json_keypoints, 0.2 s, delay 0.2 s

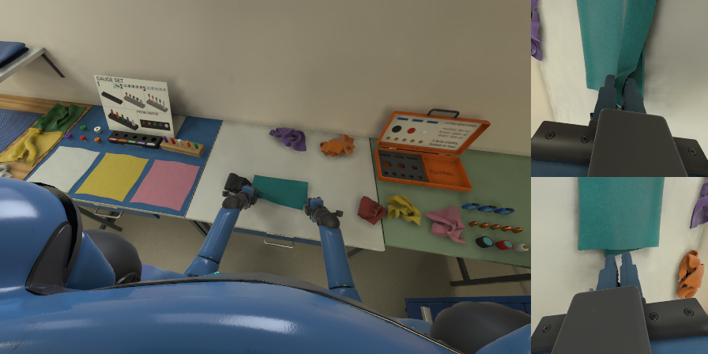R 524 -122 833, 67 21 -71, 67 22 71, 8. L 531 139 832, 67 -22 -71, -67 22 -71, 14. Base. Head 10 58. Camera 98 12 1689, 52 9 -85, 17 -98 0
{"right": {"points": [443.5, -147.4, 917.7, 514.8, -124.7, 822.8, 533.7, -118.6, 842.7]}, "left": {"points": [450.6, 165.2, 916.9, 519.7, 142.4, 819.9, 542.6, 135.0, 844.0]}, "base": [0.0, 0.0, 0.000], "head": [0.174, 1.013]}

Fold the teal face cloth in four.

{"right": {"points": [431.7, -151.2, 924.0, 498.9, -129.7, 824.9, 525.9, -121.0, 853.3]}, "left": {"points": [439.7, 168.5, 923.7, 507.2, 146.5, 824.9, 533.5, 138.2, 852.5]}, "base": [-0.2, -0.2, 0.000], "head": [0.176, 1.013]}
